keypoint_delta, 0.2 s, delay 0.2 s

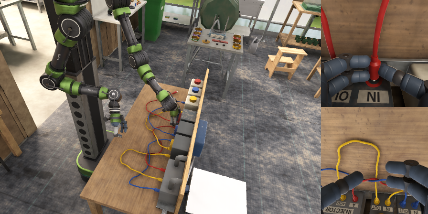R -149 955 799, 29 94 -20, 21 14 97, 29, tips 0 -24 129, 12 23 131, -12 23 131. L 190 1031 990, 24 97 -8, 35 -1 94, 9, tips 0 13 129, 12 -14 129, -12 -13 130. Base. Camera 1895, 5 67 74, 100 -8 0

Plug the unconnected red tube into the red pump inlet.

R501500500498500495500501504t500501500i500500500m500500500 L514497496496500491503500507t500481487i500516489m500518487 B500500500
